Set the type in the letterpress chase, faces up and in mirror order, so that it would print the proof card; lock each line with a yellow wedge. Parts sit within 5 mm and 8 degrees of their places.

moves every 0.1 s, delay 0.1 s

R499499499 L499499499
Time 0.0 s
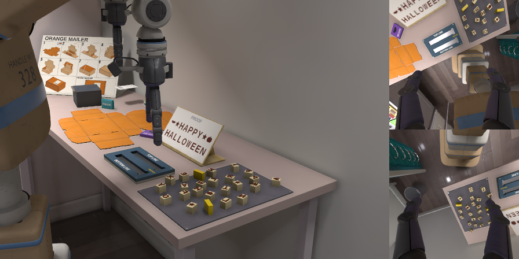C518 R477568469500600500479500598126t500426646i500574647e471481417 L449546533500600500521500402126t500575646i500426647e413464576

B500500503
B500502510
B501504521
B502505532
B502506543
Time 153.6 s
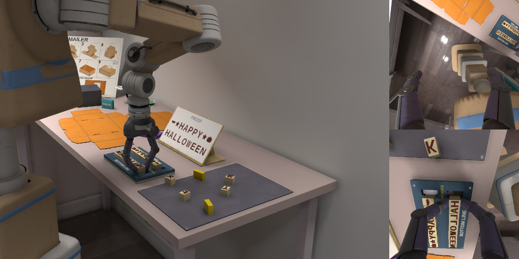C518 R461619535500600500418500443018t500484646i500518647e501522511 L368534574500600500590500457126t500575646i500426647e315462581

R499494499t500490500i500510500
R500487499t500487500i500513500e501490502
R503482498500503500500t500490500i500509500e505486499
R508482498500508500500t500496500i500503500e507486496
R520487496500519500500
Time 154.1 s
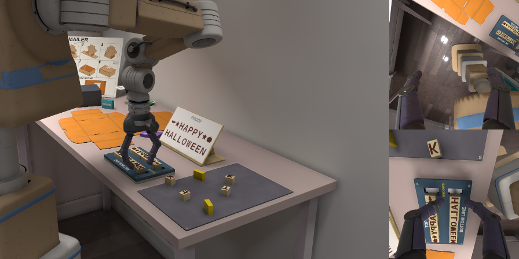C518 R461615535500600500417500444043t500471646i500530647e502519511 L368534574500600500590500457126t500575646i500426647e315462581

R532493494500530500500
R544496492500541500500
R550497491500547500500
R552499491500549500500
R552500491500550500500
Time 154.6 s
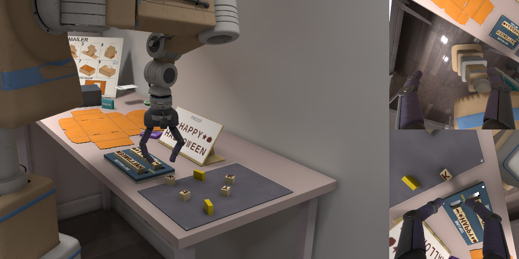C518 R479612532500600500400500496043t500470646i500529647e511516498 L368534574500600500590500457126t500575646i500426647e315462581

R548503491500546500500
R540506492500538499500
R526507495500525499500
R513506497500513499500e500501499
R504503499500505499500
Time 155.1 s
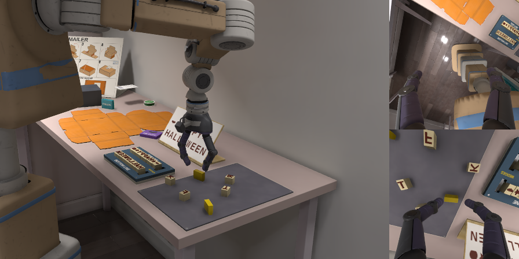C518 R501614529500600500422499563043t500470646i500529647e517518485 L368534574500600500590500457126t500575646i500426647e315462581

hold
R499499499500500500500
hold
hold
hold
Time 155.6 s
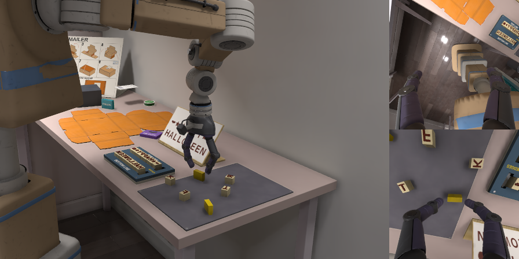C518 R502616528500600500425500567043t500470646i500529647e517517485 L368534574500600500590500456126t500575646i500426647e315462581

hold
R498498500
R497498500
hold
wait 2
R499506500t500505500i500495500
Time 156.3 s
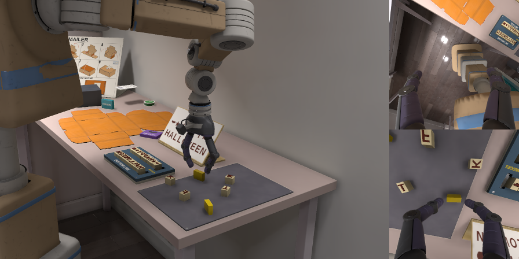C518 R502615529500600500425500567043t500470646i500529647e517517485 L368534574500600500590500457126t500575646i500426647e315462581

R500512500
R500510500t500505500i500495500
R499503499t500505500i500495500
Rt500505500i500495500
R499497499t500502500i500495500
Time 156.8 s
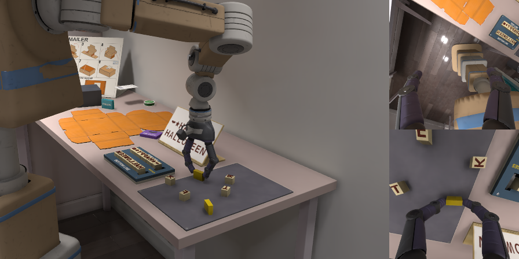C518 R502619529500600500425500567031t500476646i500524647e516520486 L368534574500600500590500457126t500575646i500426647e315462581

R499489499t500508497i500486495
R499481500t500518492i500473488
R497476500500497499500t500526488i500463481
R493477502500492499500i500465482
R485484505500481499500t500525489i500464482
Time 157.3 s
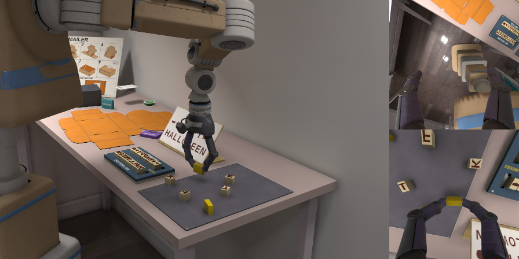C518 R502614529500600500424500565026t500479645i500521646e517517485 L368534574500600500590500457126t500575646i500426647e315462581

R476491508501470498500
R469496510501460497500
R464497511500453496500e488498529
R462498512500450495500e484497534
R462500512499451495500e481499535
